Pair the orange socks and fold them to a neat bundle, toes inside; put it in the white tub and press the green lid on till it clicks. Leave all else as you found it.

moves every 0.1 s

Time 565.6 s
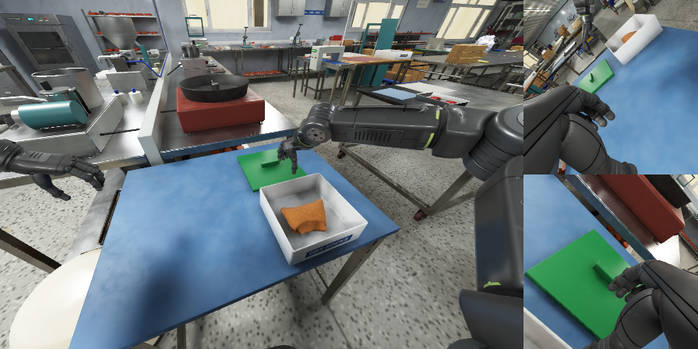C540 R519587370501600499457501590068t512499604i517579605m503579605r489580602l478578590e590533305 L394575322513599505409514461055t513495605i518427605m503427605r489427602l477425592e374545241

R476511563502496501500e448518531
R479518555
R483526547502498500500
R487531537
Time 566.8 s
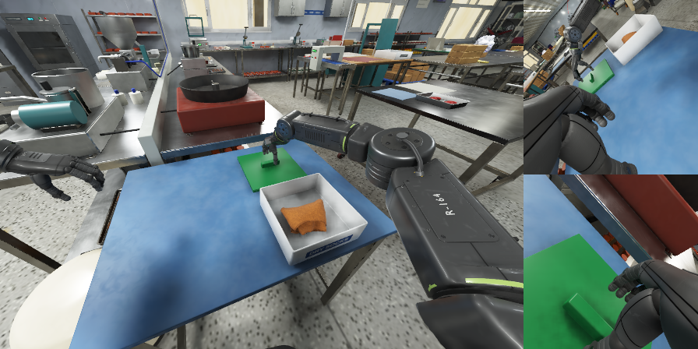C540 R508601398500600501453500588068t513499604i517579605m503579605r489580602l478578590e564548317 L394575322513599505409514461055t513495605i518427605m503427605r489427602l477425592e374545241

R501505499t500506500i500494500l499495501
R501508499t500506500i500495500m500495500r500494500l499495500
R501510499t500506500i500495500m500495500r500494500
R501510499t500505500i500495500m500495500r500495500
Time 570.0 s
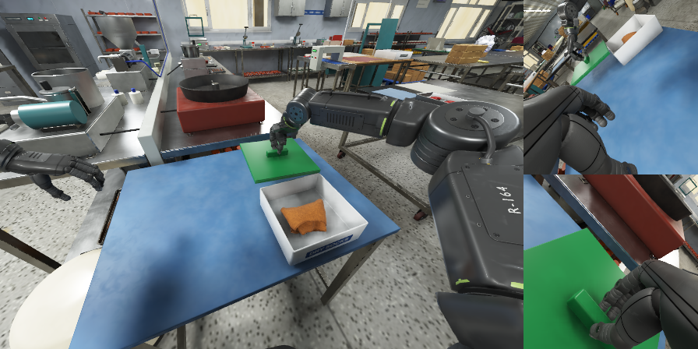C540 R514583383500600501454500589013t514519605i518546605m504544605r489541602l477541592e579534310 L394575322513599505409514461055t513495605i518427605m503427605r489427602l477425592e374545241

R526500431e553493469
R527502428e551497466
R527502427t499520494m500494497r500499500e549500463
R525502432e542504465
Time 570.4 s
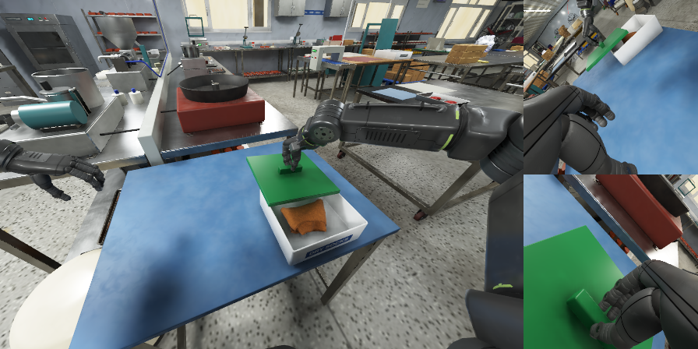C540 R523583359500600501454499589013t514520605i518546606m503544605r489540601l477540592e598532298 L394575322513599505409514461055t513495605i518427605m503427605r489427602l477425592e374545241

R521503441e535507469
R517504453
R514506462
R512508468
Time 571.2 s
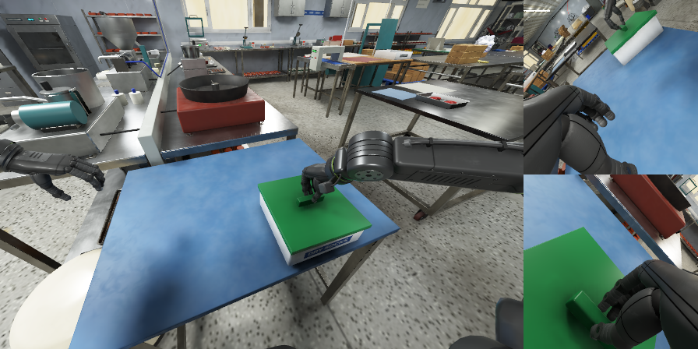C540 R532587333500600501454500589013t513519605i518545605m503544605r489540601l477540592e614538284 L393575322513599505409514461055t513495605i518427605m503427605r489427602l477425592e373545241

hold
hold
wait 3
Rt499522494i498489496r500502502
hold
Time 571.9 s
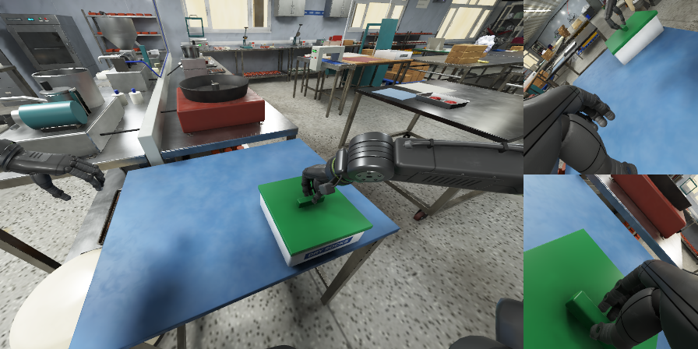C540 R532588333500600500454500589013t513519605i517546606m503544605r490540601l477540592e614538284 L394575322513599505409514461055t513495605i518427605m503427605r489427602l477425592e374545241

hold
hold
Rt499518495i500489496r500501501
R501501499t499508499i500496499m500498499r500501500
R501501498t500499500i500501500m500501500
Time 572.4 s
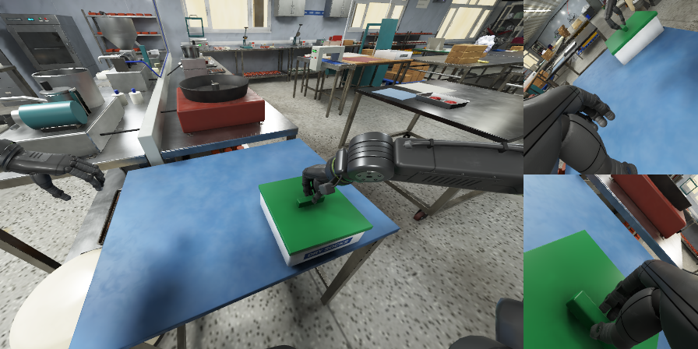C540 R532588333500600500453500589013t513519605i516546606m503544605r490540601l477540592e614539284 L394575322513599505409514461055t513495605i518427605m503427605r489427602l477425592e374545241

R501501497499501501500t500499500l500501500
R501501497t500499500i500502500m500502500r500502500l500503500
R501502497t500498500i500502500m500502500r500503500
R501504497500501500500t500496499i500505499m500505499r500507501l499505500
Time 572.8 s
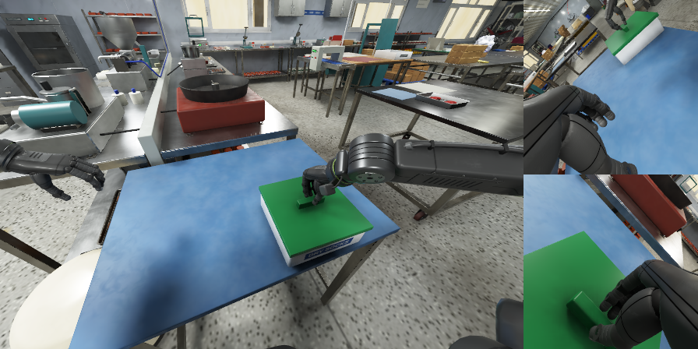C540 R533588332500600500454500589018t513517605i516549606m503547606r490541601l477543592e614539283 L393575322513599505409514461055t513495605i518427605m503427605r489427602l477425592e374545241

R501506497t500494499i500514499m500513499r499518502l499513501
R500507498t500496499i501512499m500514499r500523501l500517500
R500507499t499500500m500510500r500517500l500514500
Rt500504500r500506500
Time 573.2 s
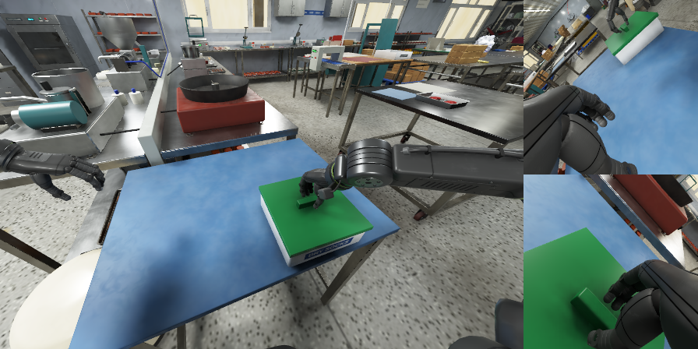C540 R533590332500600500455500589035t513513604i517561605m503560605r490562602l476558592e614540284 L393575322513599505409514461055t513495605i518427605m503427605r489427602l477425592e373545241

Rt500505500l500505500
Rr500498500
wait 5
R500499499
hold
hold
R501501498500501500500t499504500i501496500m501496500r500495500l500495500
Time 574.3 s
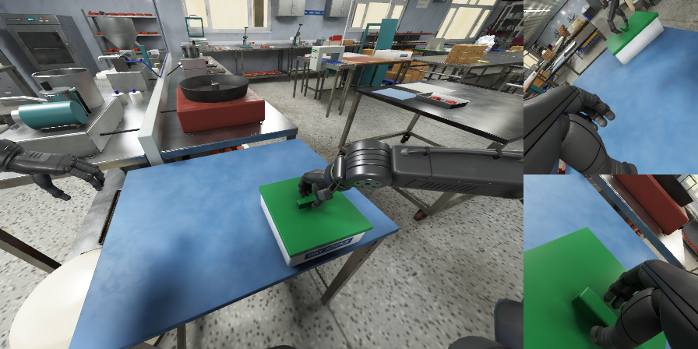C540 R532591332500600500455500589031t513517604i517561605m503561605r489562602l476563592e614540284 L393575322513599505409514461055t513495605i518427605m503427605r489427602l477425592e374545241

R501502498
R501503498t500504500i500496500m500496500
R502503498t500504500i500496500m500496500r500495500l500494500
Ri500496500m500496500
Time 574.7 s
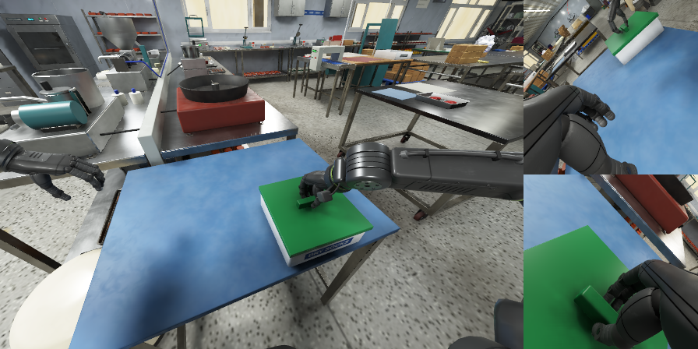C540 R533592331500600499456500590022t513522604i518557605m503556605r490556602l476558592e614540284 L393575322513599505409514461055t513495605i518427605m503427605r489427602l477425592e374545241

Rt500504500i500496500m500496500r500496500l500494500
Rt500504500i500496500m500496500r500495500l501494500
R500500499t500502500i500496500m500496500l500494500
R500503499t500499500i500501500m500496500r500495500l500494500
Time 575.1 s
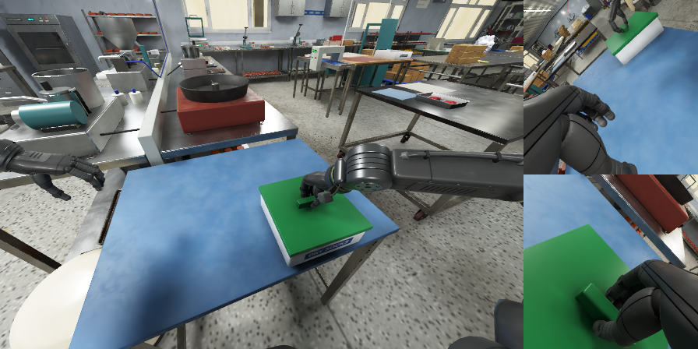C540 R533592331500600500456500590016t513524605i518553606m503552605r489550602l477550592e614540284 L393575322513599505409514461055t513495605i518427605m503427605r489427602l477425592e373545241

R500507499t500501500i500499500m500501500l500497500
R501510499500501500500t501509498i500496499m500500499l500500499
R501513499t502516496i500493498m500498499l500501500
Rt502520494i499490497m500495498r500497499
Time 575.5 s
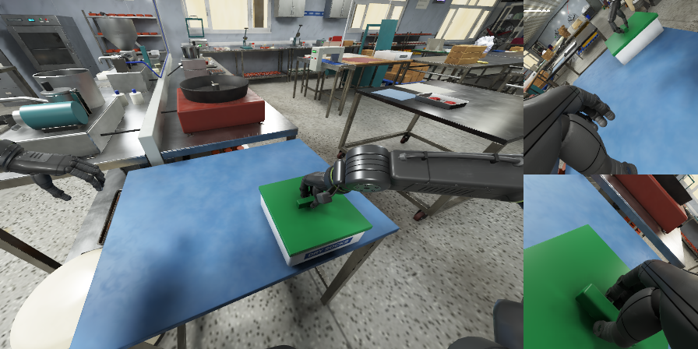C540 R533592332500600500456500590016t512524604i518553605m503551605r489549602l477548592e614541285 L393575323513599506409514461055t513495605i518427605m503427605r489427602l477425592e374545242

hold
R501507500e499498501
R502502500r501497499
R502497500
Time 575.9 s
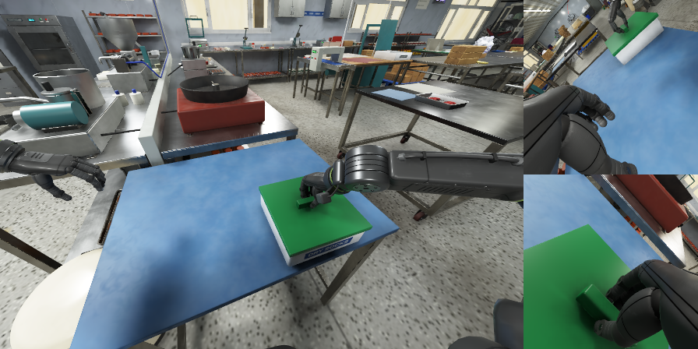C540 R533593332500600500456500590013t512525604i517552605m503550605r489549602l477548592e614540285 L393575323513599505409514461055t513495605i518427605m503427605r489427602l477425592e374545242

R501492499
R501492499
hold
Rt500517494i500489496
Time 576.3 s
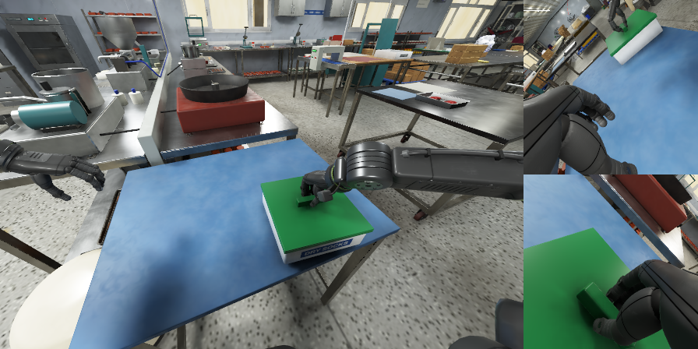C540 R533591331500600499456500590013t514526604i517553606m503551605r490548602l477548592e614540283 L393575322513599505409514461055t513495605i518427605m503427605r489427602l477425592e373545241

R500496499
hold
hold
R501499499
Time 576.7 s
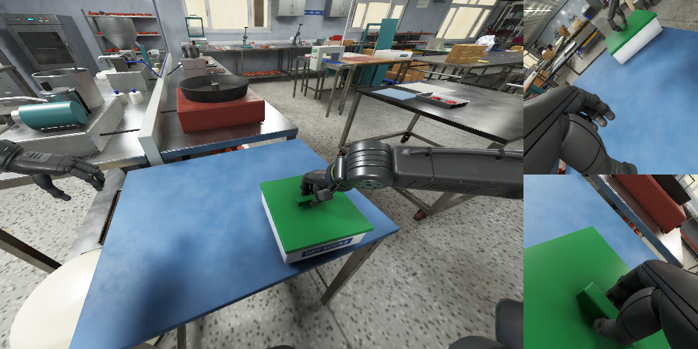C540 R533590331500600500456500590013t513526604i517552605m503551605r490548602l477548592e614539283 L393575322513599505409514461055t513495605i518427605m503427605r489427602l477425592e373545241

hold
hold
hold
R500501499
R500503499t499517494
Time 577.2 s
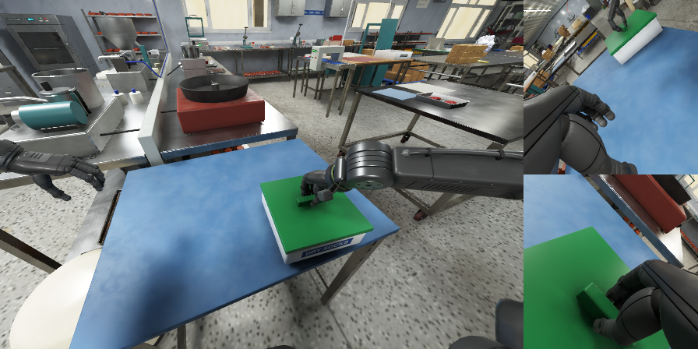C540 R533591331500600500457500590013t513526604i517552605m503551605r490548602l477548592e614539283 L393575322513599505409514461055t513495605i518427605m503427605r489427602l477425592e373545241

R500504499
R501504499
hold
R501501499
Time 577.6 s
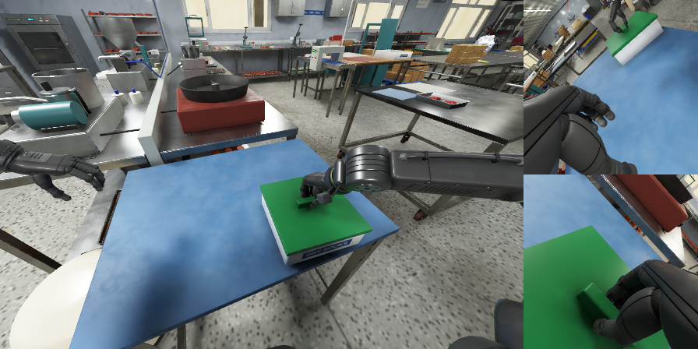C540 R533593331500600500456500590013t513526604i517552605m503551605r490548602l477548592e614540284 L393575322513599505409514461055t513495605i518427605m503427605r489427602l477425592e373545241

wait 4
R500501499t499509497i500495498m500498499r500499500
Rt500501500i500500501m500499500r500499500
Rt500499500i500501500m500501500r500501500l500501500
Rt500499500i500502500m500502500r500502500l500502500
Rt500498500i500503500m500503500r500503500l500503500
Rt500498500i500504500m500503500r500503500l500504500
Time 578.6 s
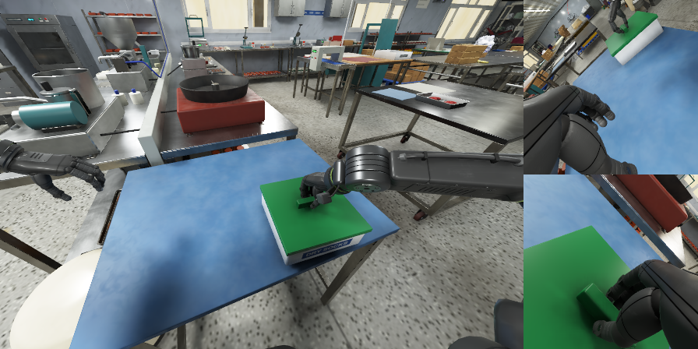C540 R533593331500600500457500590017t513524604i517554605m503553605r490550603l477550592e614540284 L393575322513599505409514461055t513495605i518427605m503427605r489427602l477425592e373545241

Rt500491500i500510500m500509500r500510500l501508500
Rt500484499i500517499m500514500r500515500l500518500
Rt500479499i501521499m500514500
Rt500482499i501519499m500511501r500510500l500512499
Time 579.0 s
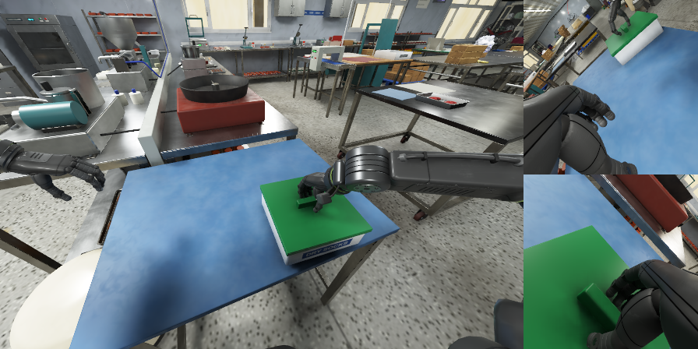C540 R533593331500600500457500590049t513507604i517572604m503566605r489565603l477567592e614540284 L393575322513599505409514461055t513495605i518427605m503427605r489427602l477425592e373545241

R501500499t500495500i501510499m500509500r500507499l500506499
Rt500503501i500498501l500504500
R501494499i500493501m501507501
R500483499i500493501r500501500
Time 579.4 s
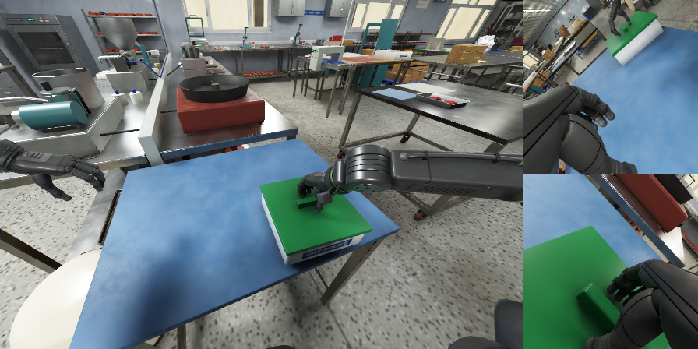C540 R533592331500600500456500590054t513507605i518573605m503574605r489571602l477572592e614540284 L393575322513599505409514461055t513495605i518427605m503427605r489427602l477425592e373545241

R502473500t500502500m500500501
R506468500m500497500
R515468501
R525469502
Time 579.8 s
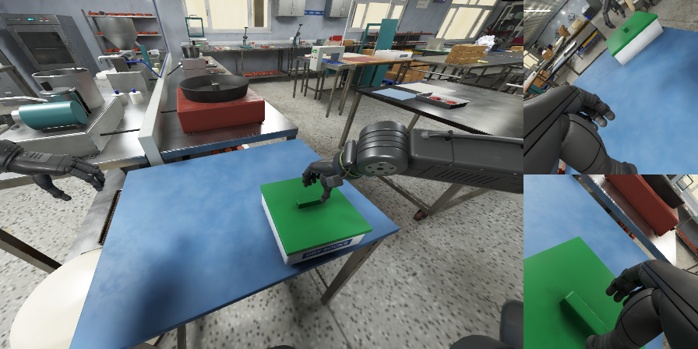C540 R535582331500600500456500590051t513508605i518571605m504572606r489571602l477572592e616538281 L394575322513599505409514461055t513495605i518427605m503427605r489427602l477425592e374545241

R537469504
R549468506
R556468507
R557469506
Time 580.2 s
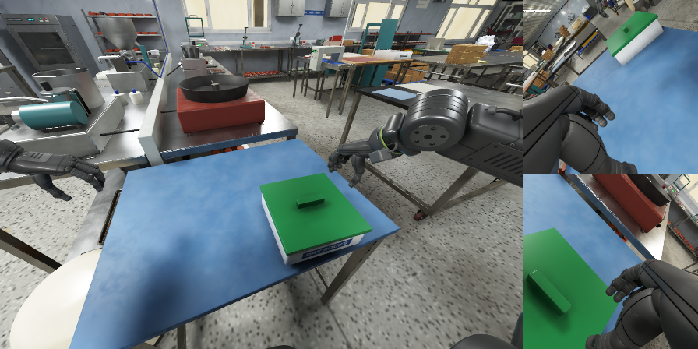C540 R553570334499600500456500590050t513508605i518571605m504571606r489571602l477572592e622544271 L393575322513599505409514461055t513495605i518427605m503427605r489427602l477425592e373545241

R550474505
R538480504
R525487503
hold
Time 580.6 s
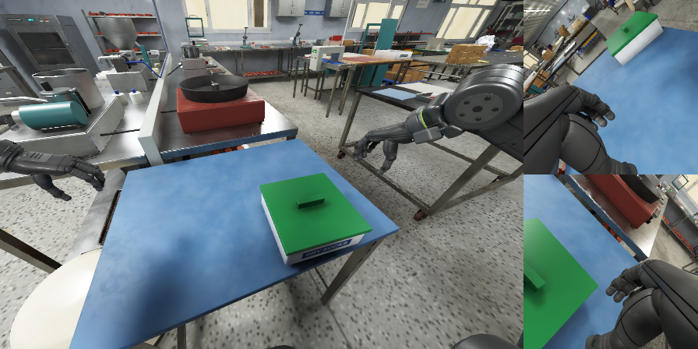C540 R565563336499600500456500590050t513508605i518571605m504571606r489571602l477572592e624548265 L393575322513599505409514461055t513495605i518427605m503427605r489427602l477425592e373545241

hold
hold
hold
hold
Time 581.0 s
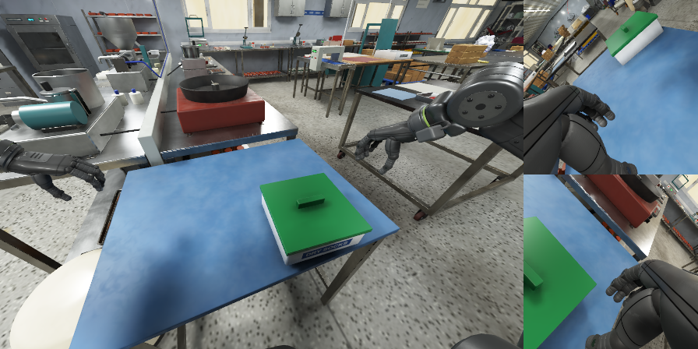C540 R566563336500600500457500590050t513508605i518571605m504571606r489571602l477572592e624548265 L393575322513599505409514461055t513495605i518427605m503427605r489427602l477425592e373545241

hold
hold
hold
hold
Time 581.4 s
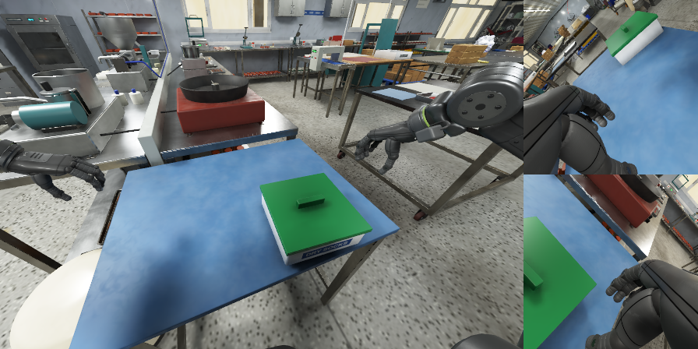C540 R566563336500600500457500590050t513508605i518571605m504571606r489571602l477572592e624548265 L393575322513599505409514461055t513495605i518427605m503427605r489427602l477425592e373545241

done
